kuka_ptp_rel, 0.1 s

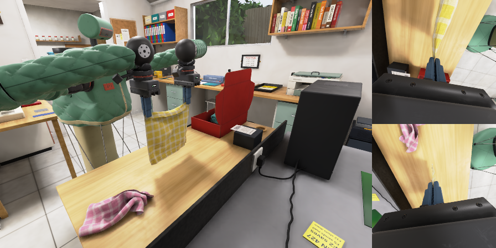R joints 94 66 -79 120 -82 102 -16, 645 -353 264, 0 0 -100, -94 34 0, 2. L joints 105 14 -94 95 104 -89 -30, 719 -150 264, 0 1 -100, -94 34 0, 2. Torso joints 576. Base. Camera 1003 -838 468, -36 85 -39, 92 38 -2

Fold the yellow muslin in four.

R: PTP_REL {A1 -0.13, A2 -0.27, A3 -0.07, A4 -1.80, A5 -0.36, A6 0.08, A7 -1.13}
R: GRIP(3.1)
L: PTP_REL {A1 -0.17, A2 -1.22, A3 -0.16, A4 -2.70, A5 0.24, A6 -0.09, A7 -1.86}
L: GRIP(2.9)
